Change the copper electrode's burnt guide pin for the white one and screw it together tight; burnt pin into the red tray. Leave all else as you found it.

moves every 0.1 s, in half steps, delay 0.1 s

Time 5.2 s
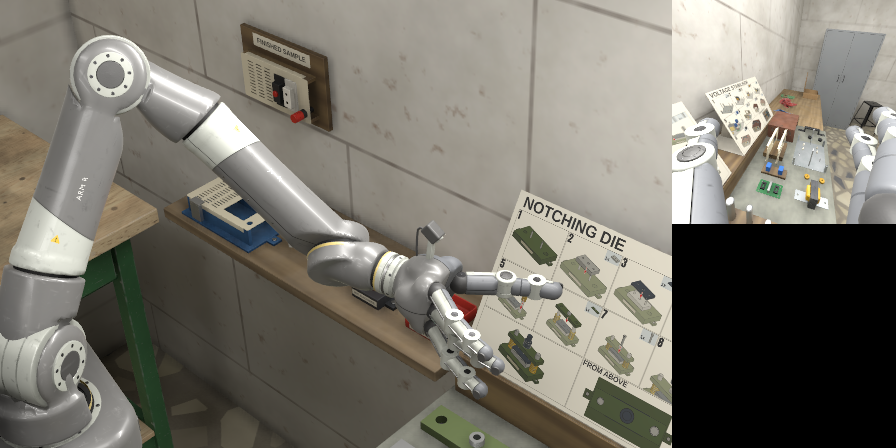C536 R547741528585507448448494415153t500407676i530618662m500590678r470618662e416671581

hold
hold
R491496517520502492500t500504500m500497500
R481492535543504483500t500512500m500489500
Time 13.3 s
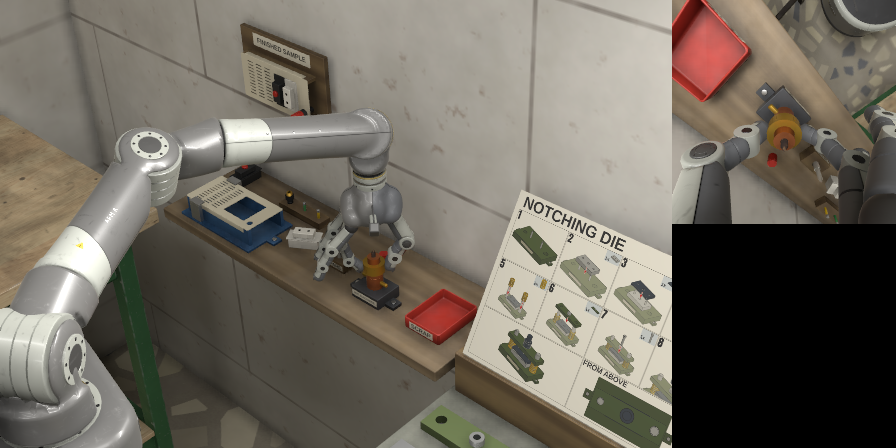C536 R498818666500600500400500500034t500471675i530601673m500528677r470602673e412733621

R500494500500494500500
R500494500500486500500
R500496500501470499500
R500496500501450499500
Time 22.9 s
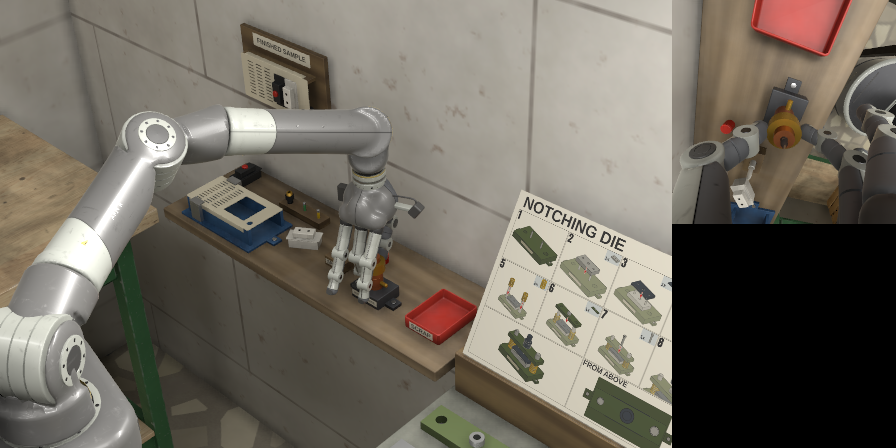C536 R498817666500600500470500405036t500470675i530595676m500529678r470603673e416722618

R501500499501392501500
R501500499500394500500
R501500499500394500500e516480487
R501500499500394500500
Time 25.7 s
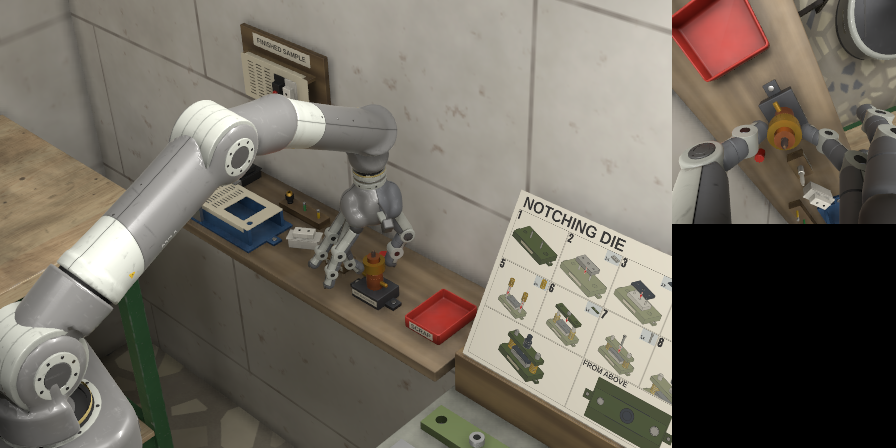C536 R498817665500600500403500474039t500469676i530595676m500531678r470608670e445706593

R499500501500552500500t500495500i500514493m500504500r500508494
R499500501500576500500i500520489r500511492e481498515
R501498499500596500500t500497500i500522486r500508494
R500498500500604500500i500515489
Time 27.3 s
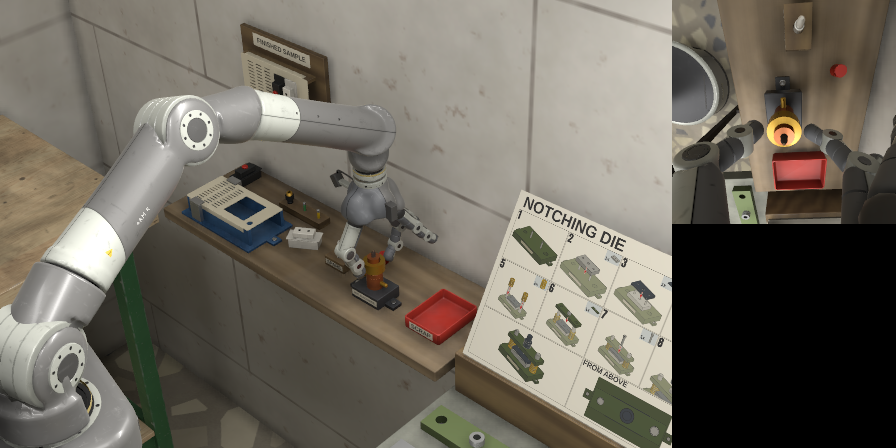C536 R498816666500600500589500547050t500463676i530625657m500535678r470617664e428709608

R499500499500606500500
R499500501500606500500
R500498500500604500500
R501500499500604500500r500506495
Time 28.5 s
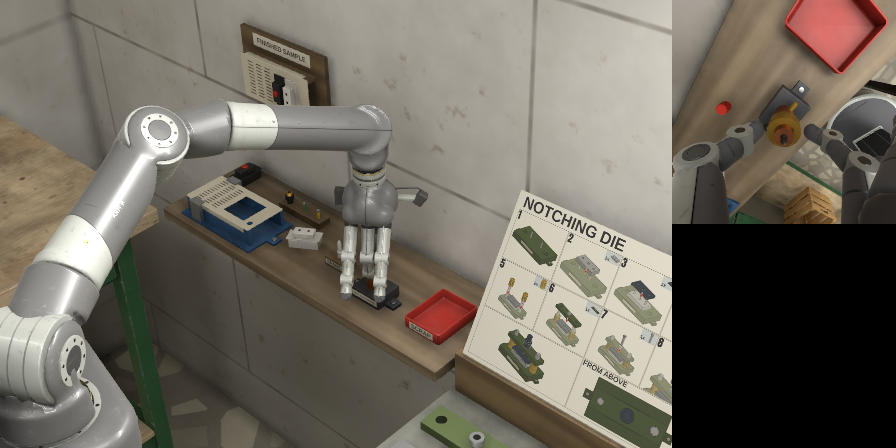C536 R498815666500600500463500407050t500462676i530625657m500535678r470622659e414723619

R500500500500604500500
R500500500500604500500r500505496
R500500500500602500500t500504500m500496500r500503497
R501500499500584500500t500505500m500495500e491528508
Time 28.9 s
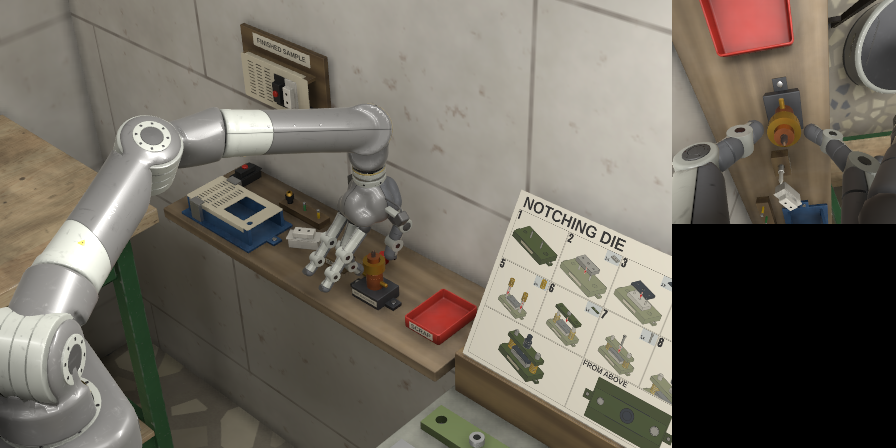C536 R498815666500600500407500463050t500463676i530625657m500535678r470624658e412729621

R501502499500560500500m500495500
R500500500500530500500t500505500m500495500
R500500500500508500500t500501500m500498500
Rt500506498i500497503m500488496r500497503
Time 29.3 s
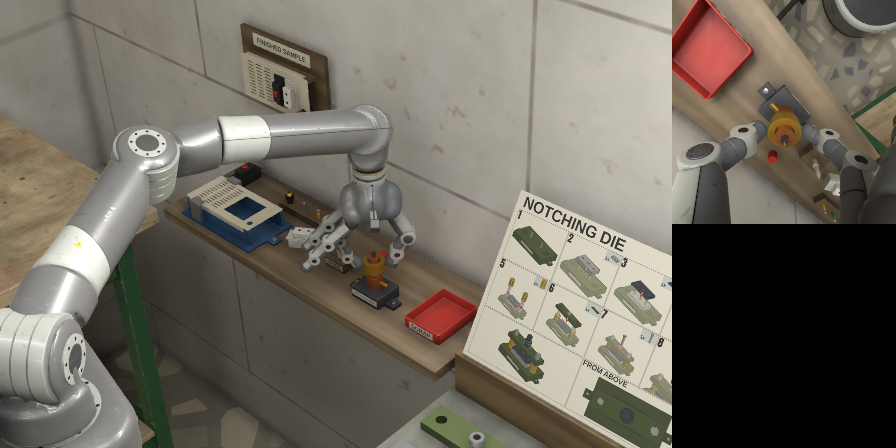C536 R498815666500600500400500500040t500468676i530625657m500531678r470625657e411732622

R500500500t500516495i500493506m500474491r500493506
Rt500523492i500493506m500463484r500493506
R500498500500500500500i500492506r500492506
R500498500500488500500t500523492i500492506m500464485r500492506
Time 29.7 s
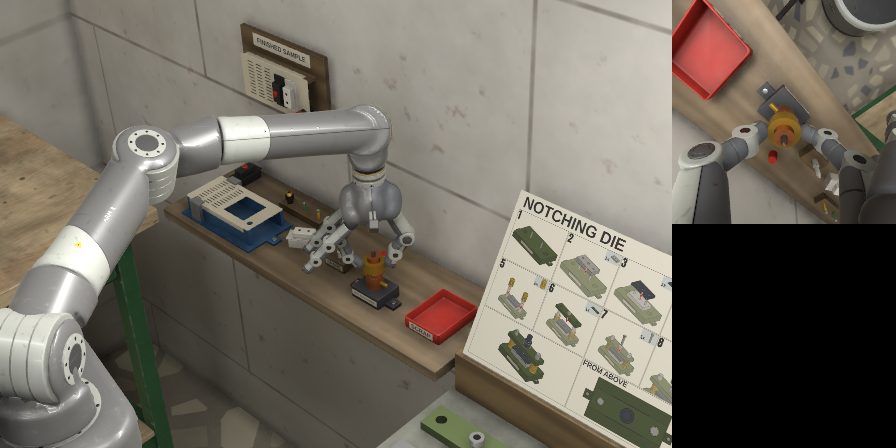C536 R498816666500600500400500500035t500470675i530618662m500528677r470618662e411732622

R500498500500466500500t500522492i500492506m500466486r500492506
R501498499500438500500t500521493i500492505m500467487r500492505
R501498499500412500500t500520494i500492505m500469488r500492505
R501498499500398500500t500519494i500492505m500470489r500492505
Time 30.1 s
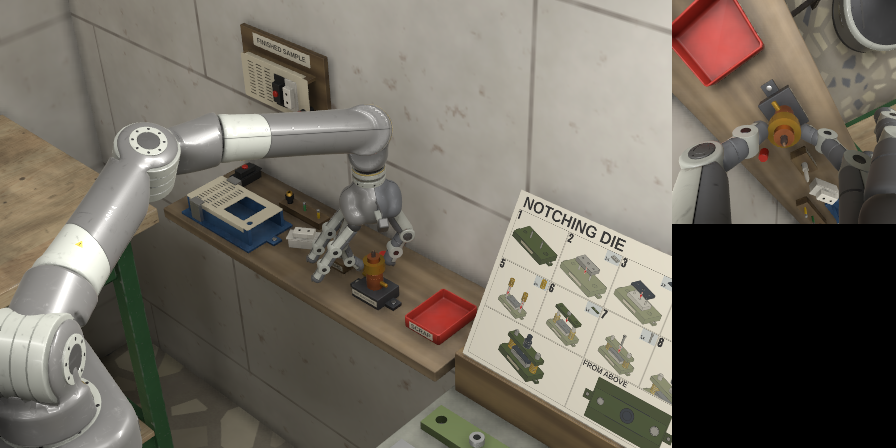C536 R498816666500600500406500466035t500470675i530608669m500528677r470608669e412728620

R500498500500394500500i500492505r500492505e514476492
R500498500500392500500t500518494i500493503m500471489r500493504
R500498500500392500500i500496502m500472490r500496502
R501498499500394500500t500517495i500497501
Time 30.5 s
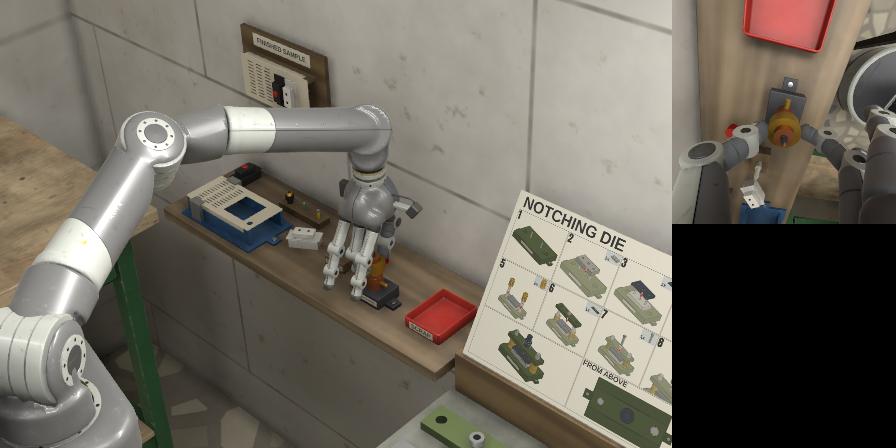C536 R498816666500600500461500408036t500470675i530599675m500528678r470600675e415722618

R501498499500394500500i500496501r500498500
R500498497500394500500
R500498497500394500500i500498501m500473491r500497501e513480487
R501498499500392500500t500517495m500474491
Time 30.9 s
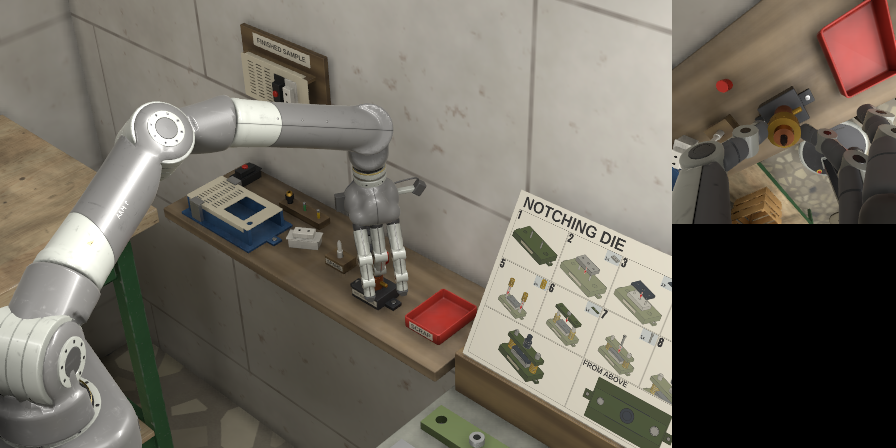C536 R498815666500600500540500408036t500469675i530594676m500528678r470597675e419716615

R499498499500392500500t500516495m500475491
R500498497500394500500m500476491
R500498497500394500500t500515495m500477492
R501498499500394500500
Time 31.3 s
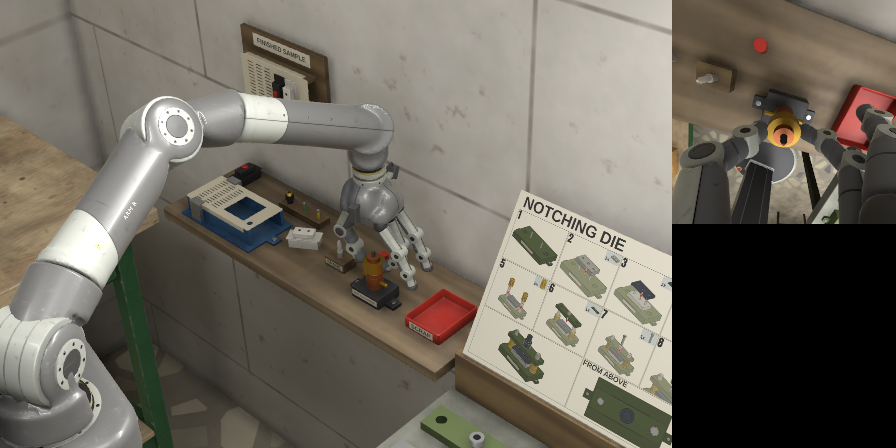C536 R498815666500600500594500467036t500469675i530595676m500528678r470595676e424712611

R501500499500394500500t500514496m500478493
R500498497500394500500
R500498497500394500500e517488486
R501500499500394500500
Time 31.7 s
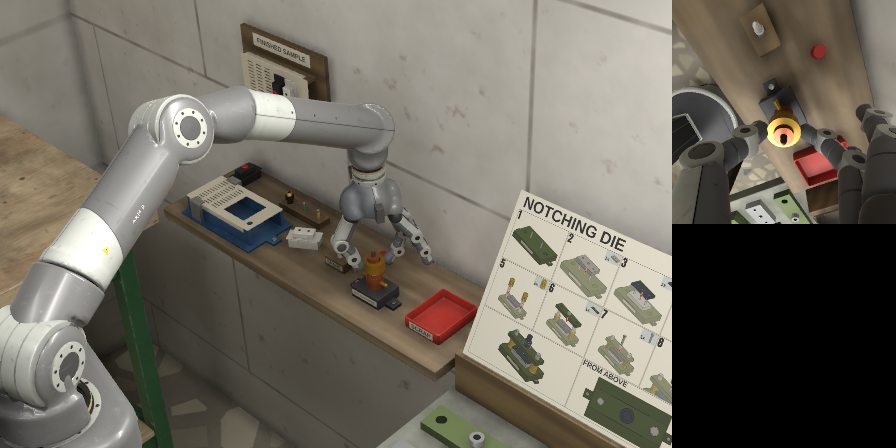C536 R498815666500600500589500547036t500469675i530594676m500528678r470595676e428708607

R501498499500394500500
R501498499500394500500
R501500499500394500500
R501498499500394500500
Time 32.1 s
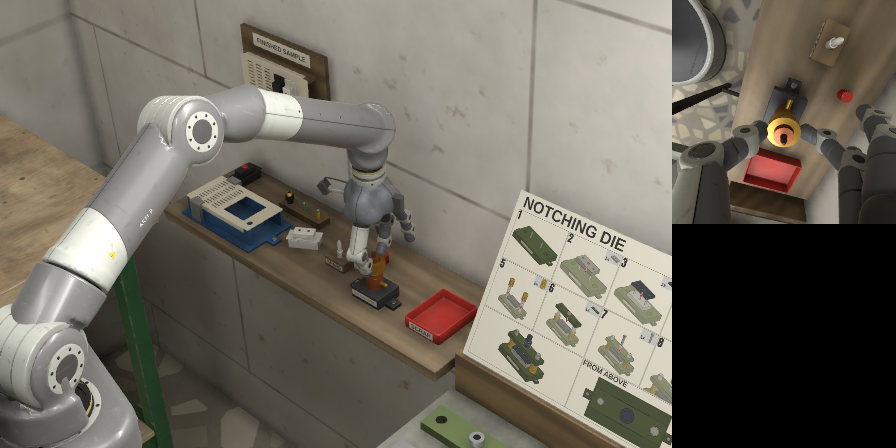C536 R498815666500600500527500596036t500469675i530594676m500528678r470595676e433706603

R501498499500394500500
R501500499500394500500
R501500499500392500500m500479493
R501498499500392500500t500513496e517498486
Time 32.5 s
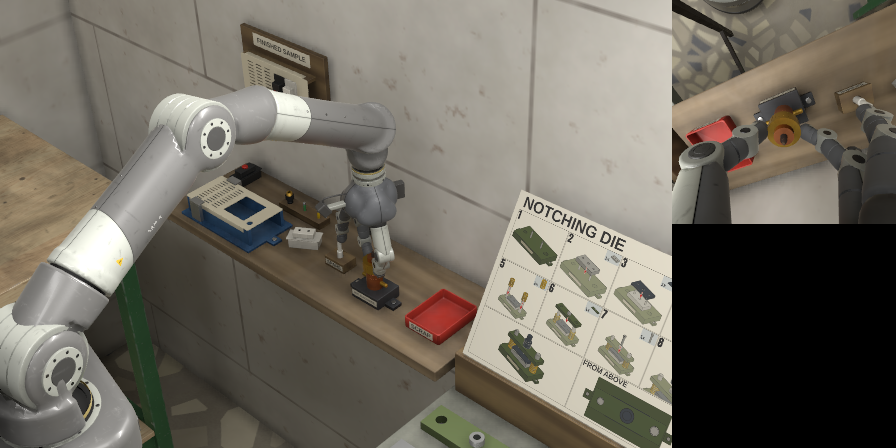C536 R498815666500600500457500590036t500469675i530594676m500528678r470595676e437705599

R501498499500394500500
R501500499500394500500
R501500499500394500500
R501498499500406500500
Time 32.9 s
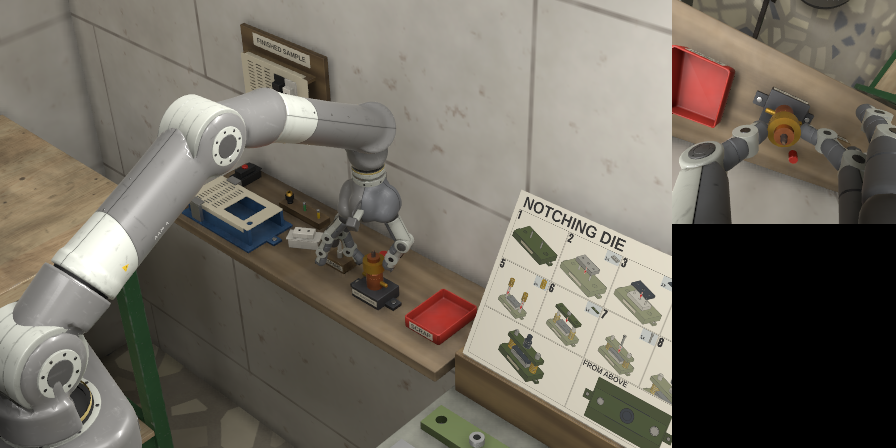C536 R498815666500600500404500529036t500469675i530594676m500529678r470595676e441705596

R500500500500428500500
R500498500500454500500
R500494500
R500492500500496500500
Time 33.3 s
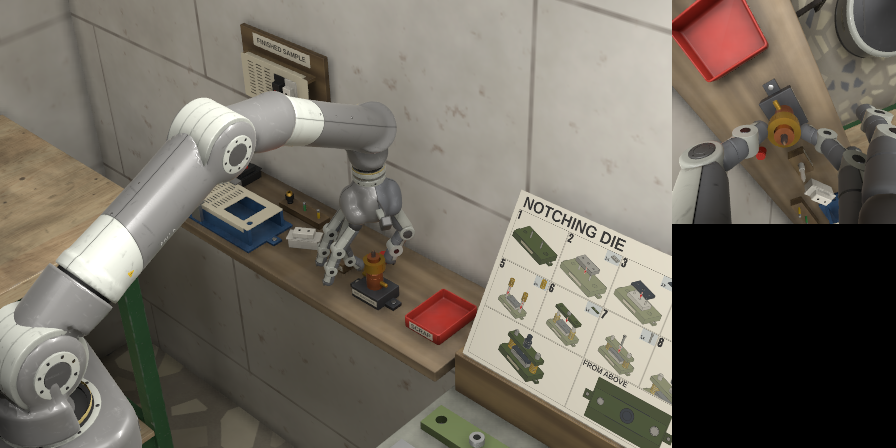C536 R498815666500600500404500472036t500469675i530594676m500529678r470595676e444705593

R500496500500500500500
hold
hold
hold
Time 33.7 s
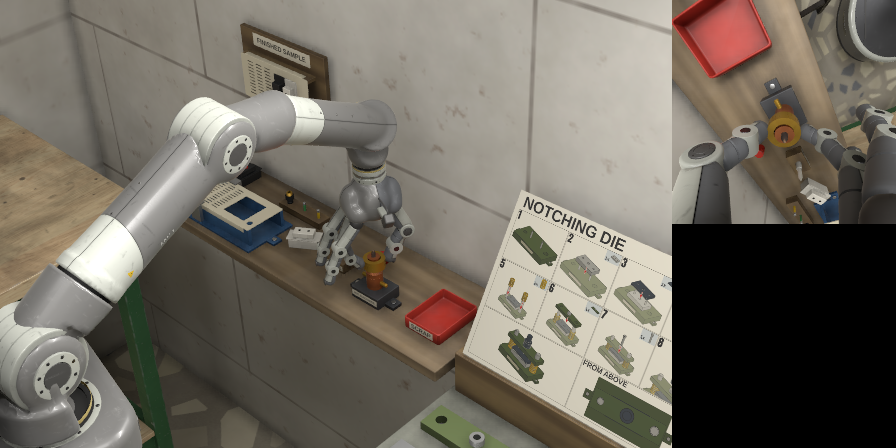C536 R498814666500600500404500472036t500469675i530594676m500528678r470595676e444705593

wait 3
R499478499
R497454500
R497438500500502500500
R494434503500504500500
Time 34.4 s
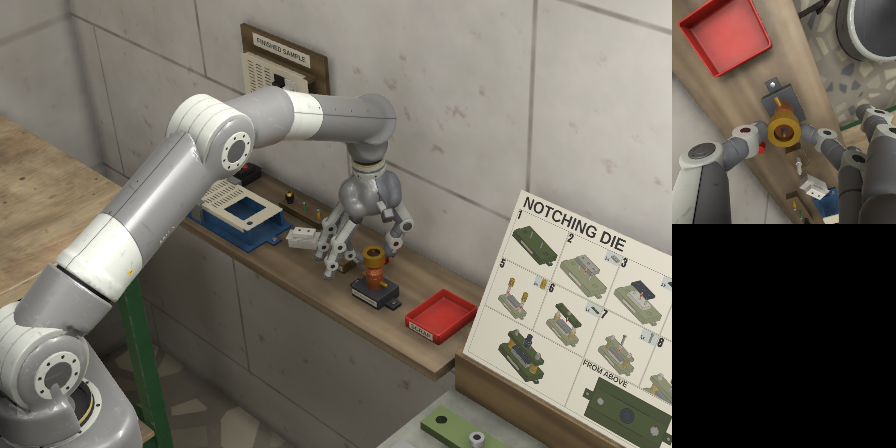C536 R498808666500600500404500472036t500469675i530594676m500528678r470595676e443701592

R480442511500510500500
R463454519499518501500
R443474531499526501500
R429494539500532500500
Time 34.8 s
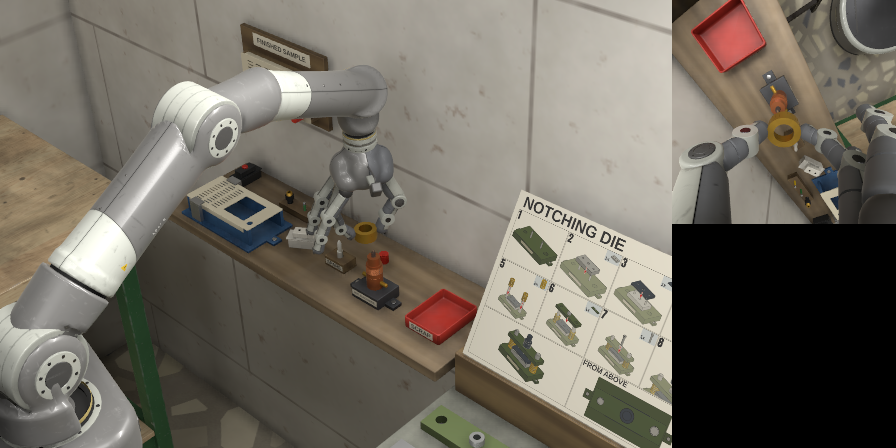C536 R492796669500600500402500483036t500469675i530594676m500528678r470595676e437696592

R425522540500538500500e456496529
R429546536500544500500
R440572531500544500500
R453584524500544500500
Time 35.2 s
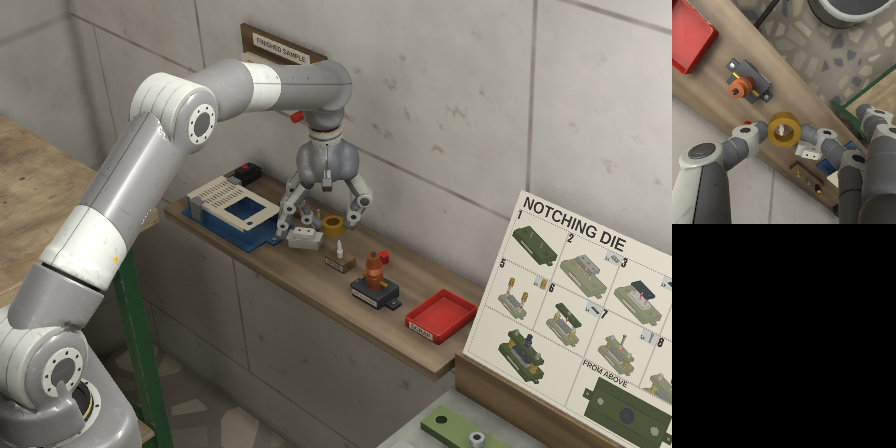C536 R476803677500600500401500513036t500469675i530594676m500528678r470595676e429697600

R467592515500538500500
R480590511500530500500
R493574504500520500500
R497556500503512500500
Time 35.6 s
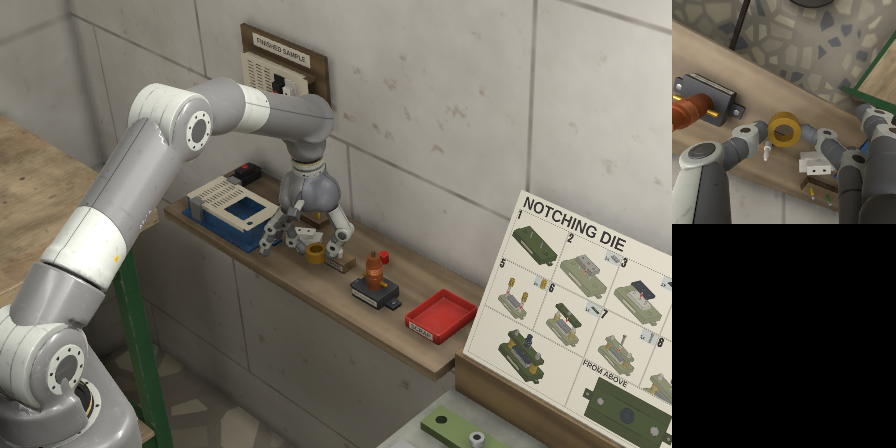C536 R470821680500600499407500537036t500469675i530594676m500528678r470595676e428705605

R499540499
R499530499t500510497m500484495
R501518501t500503499m500495499
Rt500499500m500501500
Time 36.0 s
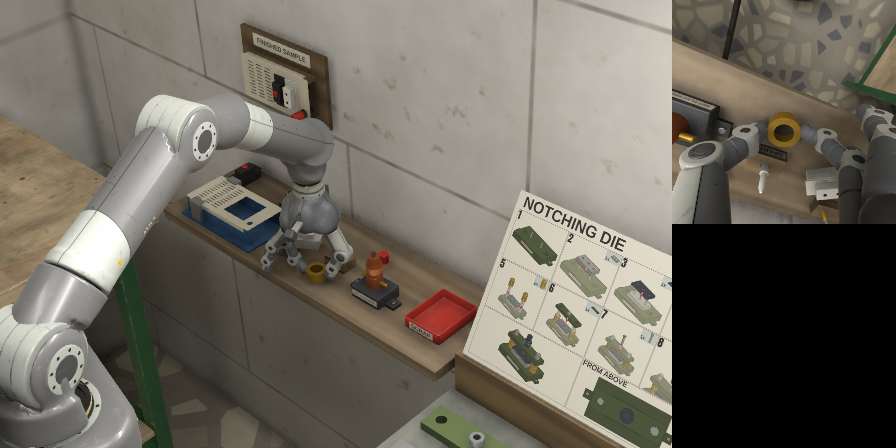C536 R470832681500600500409500542036t500469675i530594676m500529678r470595676e429710607

Rt500498500m500502500
Rt500497500m500503500
Rt500496500m500503500
Rt500493500i500515492m500507500r500514492
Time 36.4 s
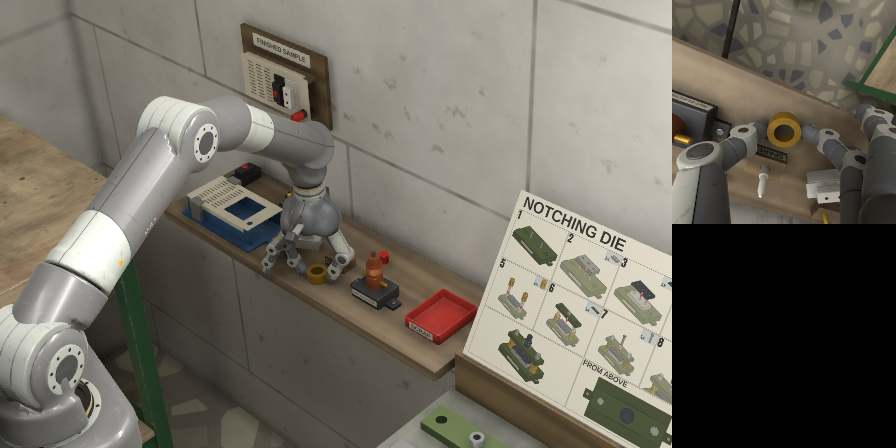C536 R470832681500600500409500542043t500466675i530594676m500532678r470595676e429710607

Rt500495500i500520489m500505500r500517491
Ri500523486r500517490
R500498500i500515489r500515490
R500480500i500510492r500513490
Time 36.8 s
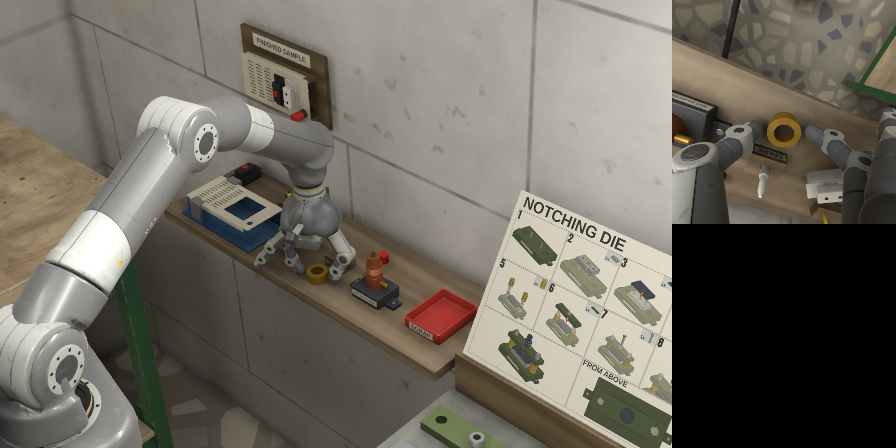C536 R470832681500600500409500542053t500461675i530618662m500537678r470615665e429710607

R501458499t500504501i500506494m500495500r500510492
R504436496503504497500
R509422492509508494500t500505500i500502498m500494500
R521416485514512492500t500506500m500495500
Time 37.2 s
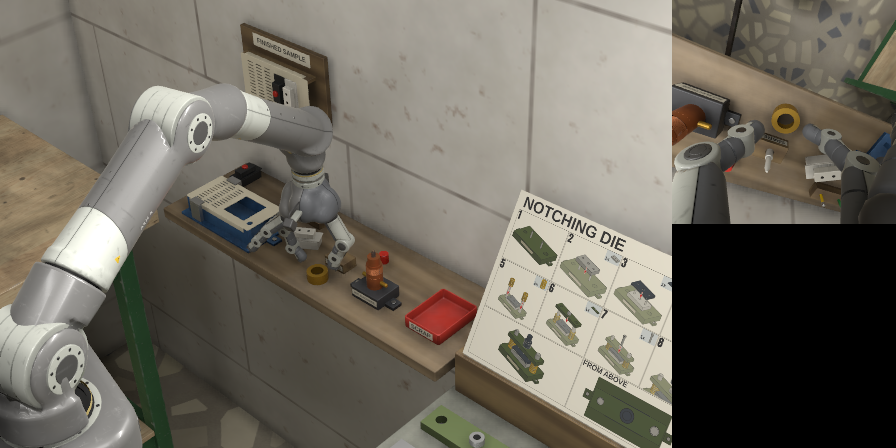C536 R471819680502600504411501545045t500465676i530624657m500532678r470625657e427701603

R537418475519516487500t500504499i500500501m500495499r500499501e482420453
R554432467521518487500t500503500i500500501m500498500r500499500e486426449
R565446461524518488500t500504499i500498502m500494498r500499501
R577468455524518488500t500501500i500499500m500499500r500501499
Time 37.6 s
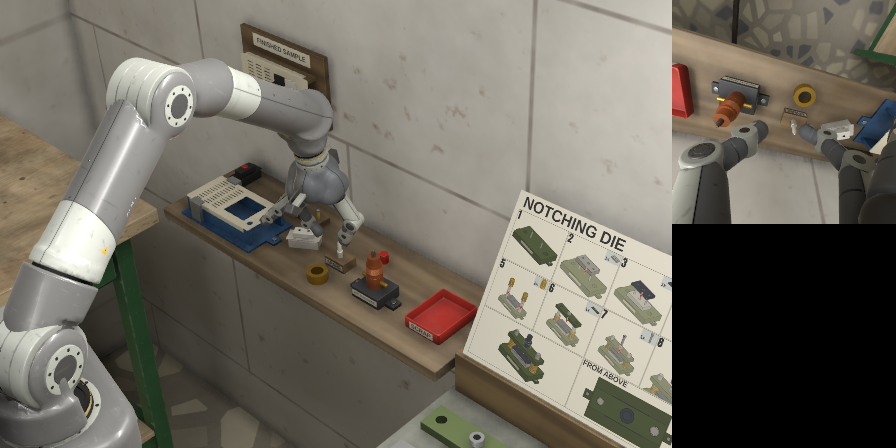C536 R482804674513597519417501556036t500469676i530624658m500528678r470622659e425685592

R577486453521516490500i500501499m500501500
R564504462516512493500i500504496
R547518474510508496500
R526532486
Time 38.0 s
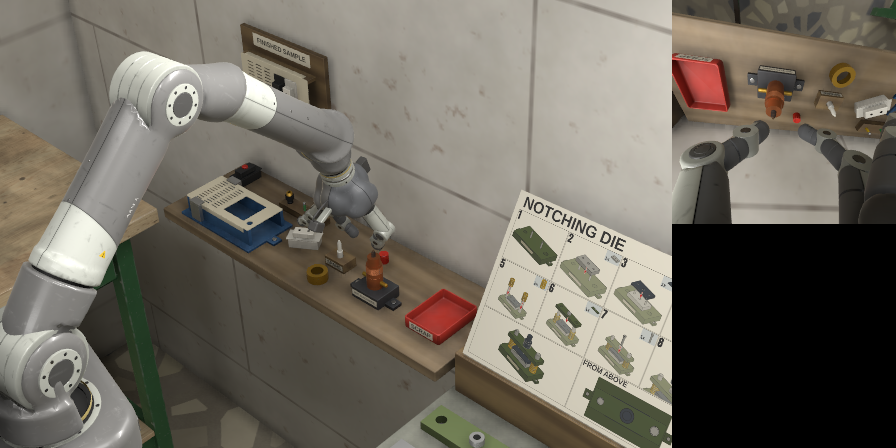C536 R496804666521593529423497564036t500470676i530622660m500528678r470623659e430681584

R509540494501500499500t500504500i500503497m500497500r500502498
R500542500501500499500t500507500m500494500
R499538501t500503499i500502498m500496499r500501499
R499522499t500502500i500503497m500498500r500502498
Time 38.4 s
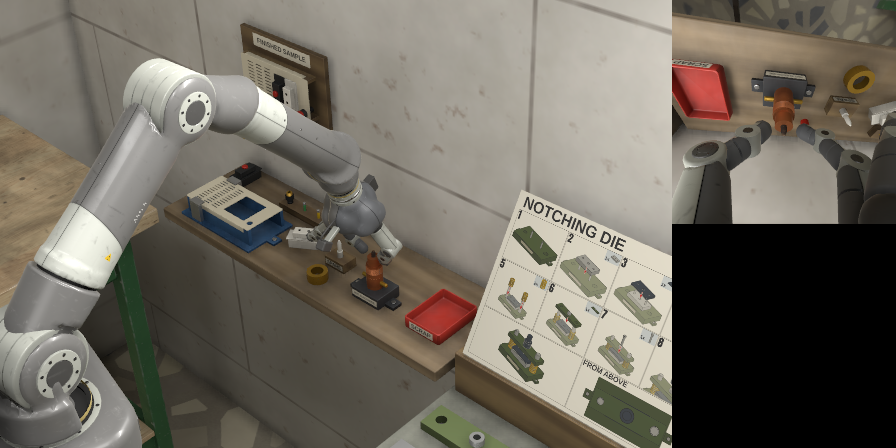C536 R498813665522593530423497564027t500474675i530621660m500524677r470622659e434685586

Rt500504501m500497501
R500498500i500504496m500497501
Rt500504500m500496500
Rt500503499i500504496m500496499
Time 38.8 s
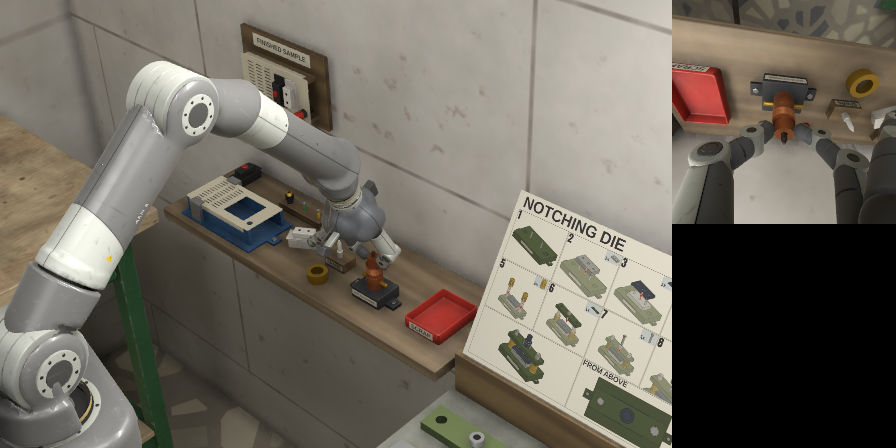C536 R498813665522593530423497564022t500477676i530620661m500522678r470622660e434686586

Rt500506497i500501499m500490496r500499500
R499496499t500510496i500497502m500483494r500495504
R500476500t500510496i500494504m500483494r500493506
R500454500t500511496i500494504m500483494r500494504
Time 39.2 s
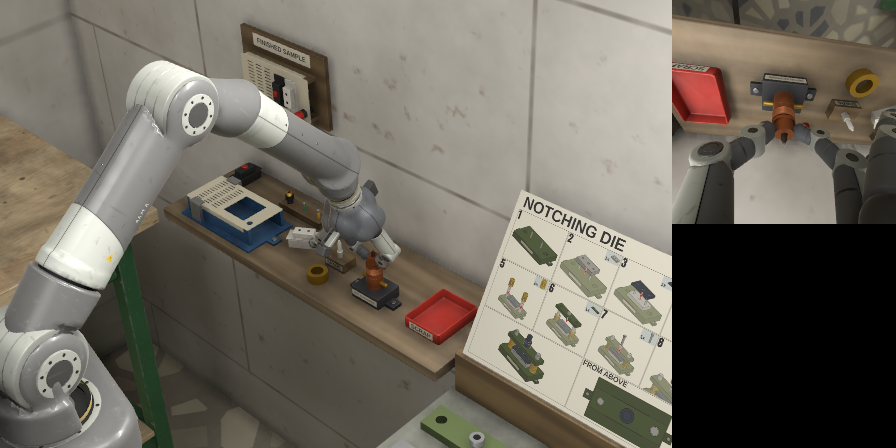C536 R498812665522593530423497564018t500478675i530613667m500520677r470614666e433685586

R496438501i500497502r500496503
R487434504500498500500r500496503
R470444515500496500500i500502499r500494504
R450458526499492501500r500497502
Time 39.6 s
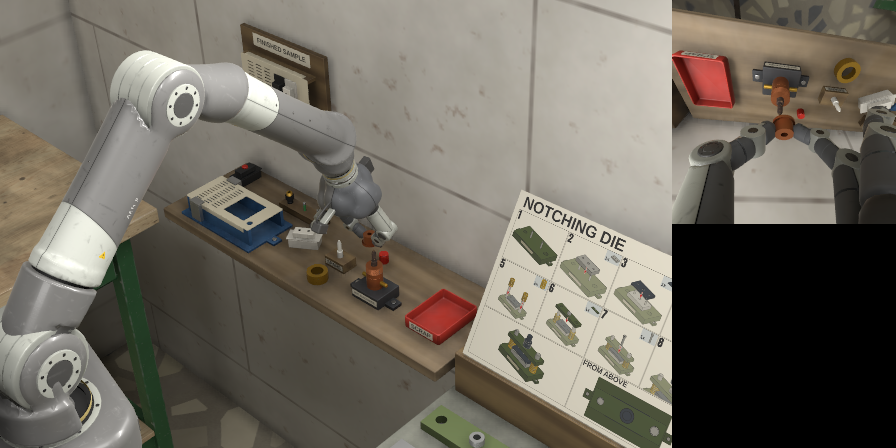C536 R494798667521593530422497563018t500479675i530606672m500520678r470609670e428678582

R430482538499490501500
R420508544500490500500r500499500e462498524
R422538543500488500500
R430564538500486500500r500498501
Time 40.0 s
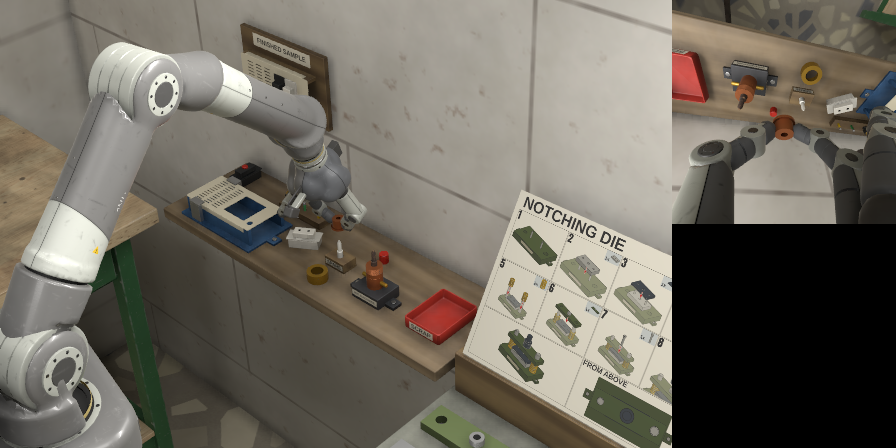C536 R478800676518593532417497556018t500479675i530608670m500520678r470606671e422678586

R449584525500488500500r500495503
R466590517500490500500
R482576510
R494556503501496499500
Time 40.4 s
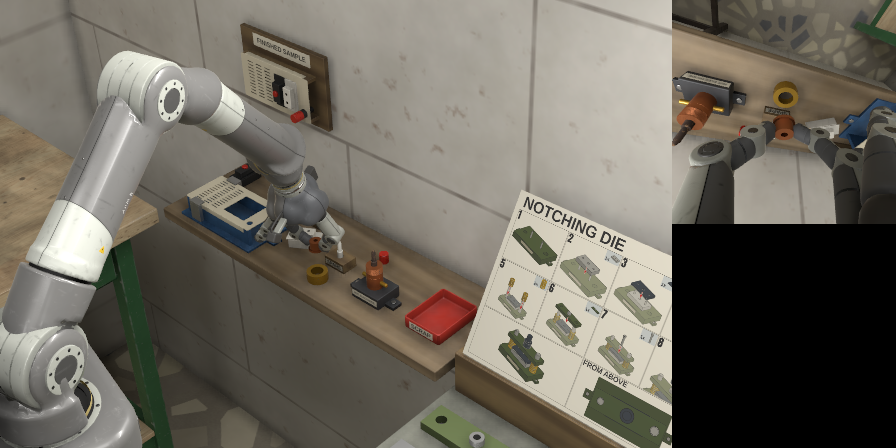C536 R470818680516593532414498550018t500479675i530608670m500520678r470601674e423686594

R501528499
R500508497
hold
hold
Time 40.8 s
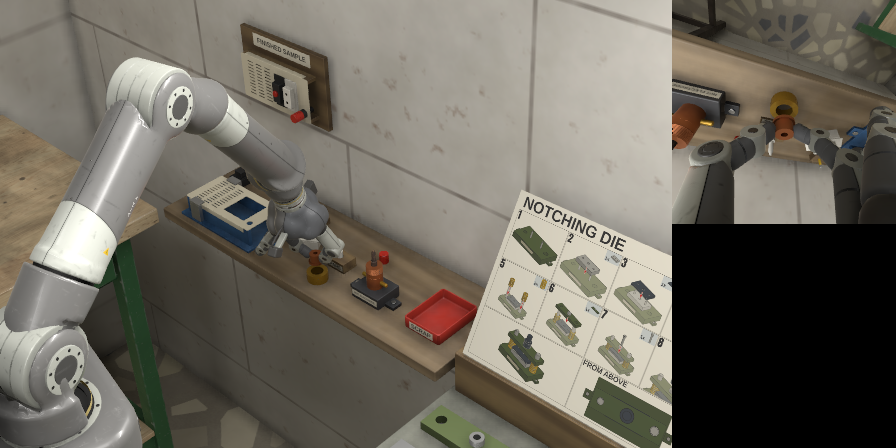C536 R469822680516593533413498549018t500479675i530608670m500520678r470601674e424688595

hold
R501500499
hold
hold
R500512500
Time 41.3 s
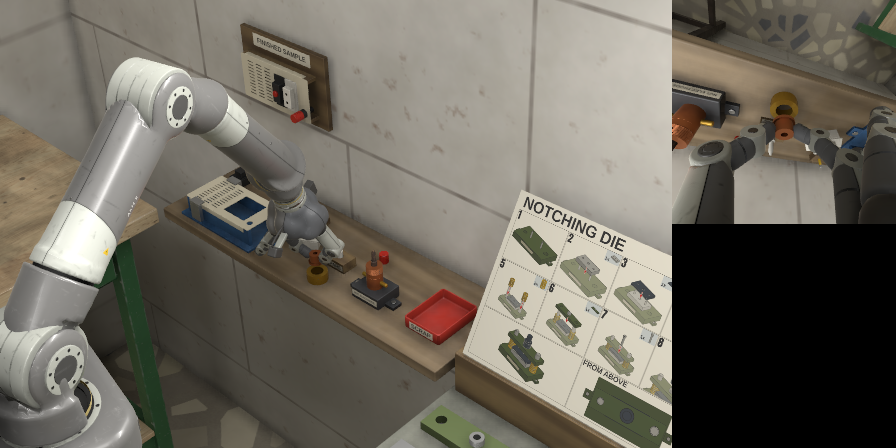C536 R470822680516593533413498549018t500479675i530608670m500520678r470601674e425688595

R500524500
R499526501
R499520501t500508498m500487496
R499512499t500503499m500496498
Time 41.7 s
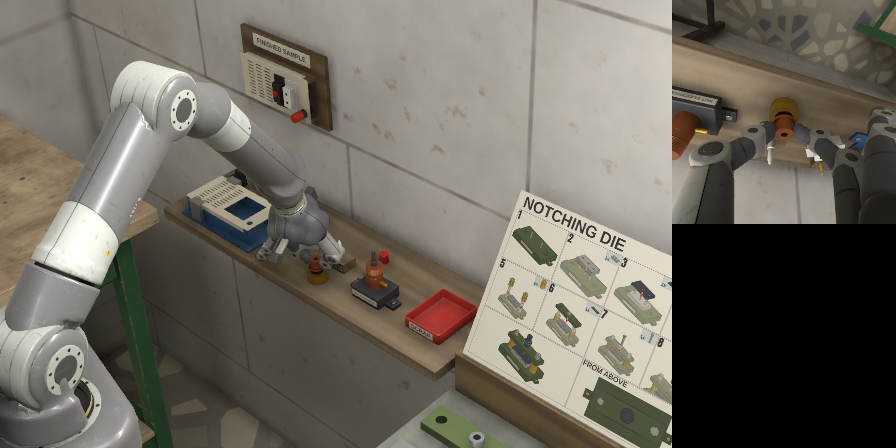C536 R470826680516593533413498549018t500479675i530608670m500520678r470601674e425691597

Rt500499500m500501500
Rt500498500m500502500
Rt500497500m500503500
Rt500496500m500504500
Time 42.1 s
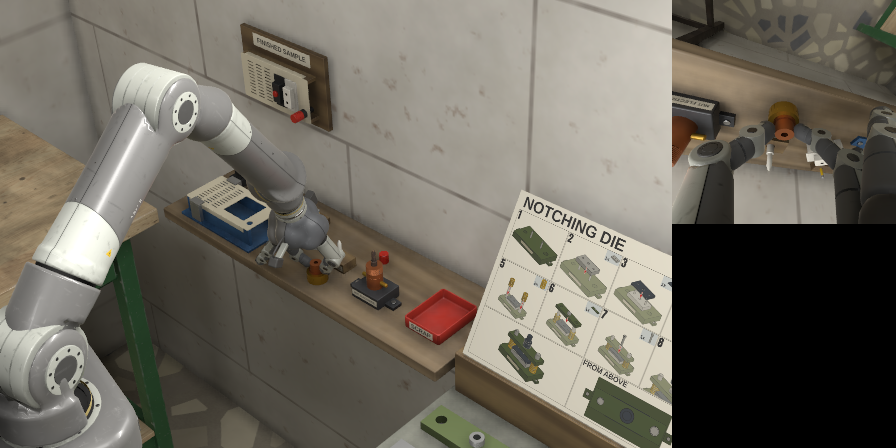C536 R469827680516593533413498549022t500477676i530608670m500522678r470601674e426691597

Rt500493500i500508494m500506500r500511493
Ri500511492r500514491
Ri500508494r500514491
R500496500t500504500i500512490m500496500r500515488
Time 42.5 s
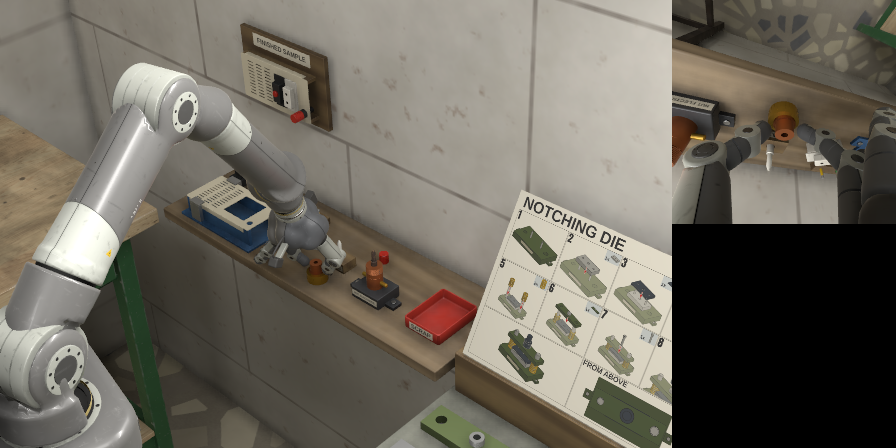C536 R469827680516593533413498549034t500471676i530614666m500528678r470612667e426691597

R500478500t500504500
R501456499t500504500i500508493m500495500
R509432494501504501500t500504500m500495500
R518420490500506503500t500502500i500503497m500496499
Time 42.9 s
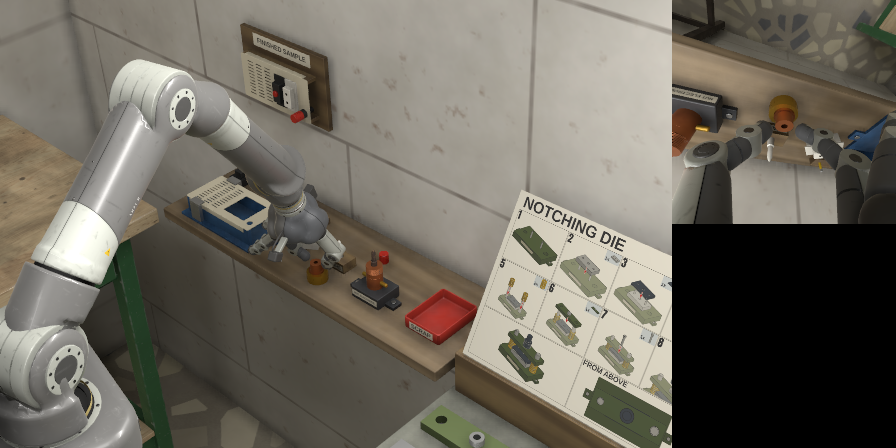C536 R470821680516593533413498550026t500474676i530622660m500523678r470624658e424686594

R538420479500510503500t500502500m500498500
R558432468500514503500t500502500i500502498m500496499e502470467
R575452460501514501500t500505498i500499500m500491497r500494505
R585470456501514501500t500501500i500503497m500498500r500501500
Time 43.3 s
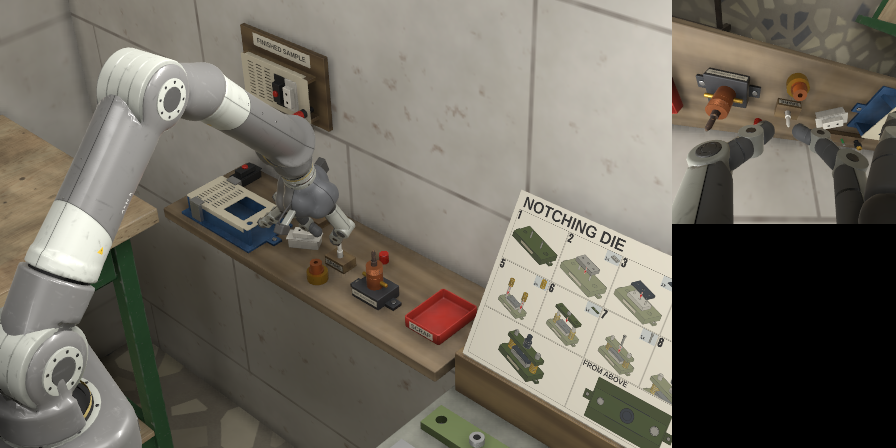C536 R477806676517593532417496556021t500476675i530621660m500520678r470624657e424680588

R585492456500514503500i500505496m500503502
R571508464501510501500i500508493m500505502
R544528476500506500500i500505496
R520538489t500503501m500496500
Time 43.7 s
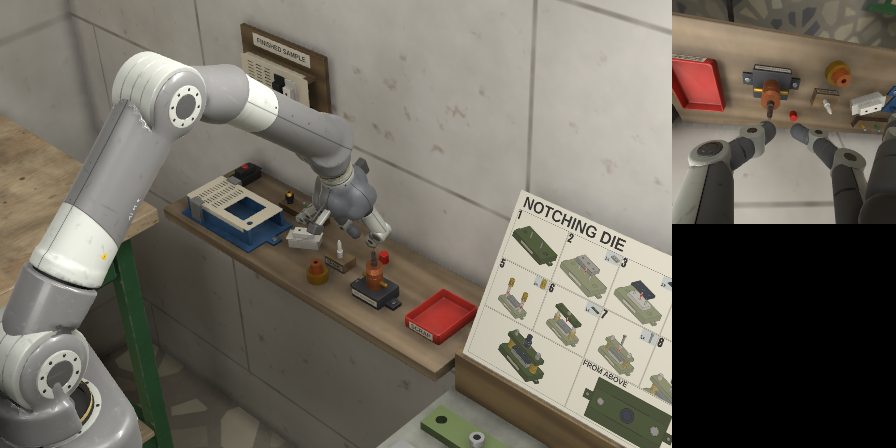C536 R495803666519593532423494563018t500478675i530624658m500519678r470624657e431681582

R506542497t500504501
R500540500t500504500m500495500
R500524500t500505500m500495500
Rt500505500m500495500
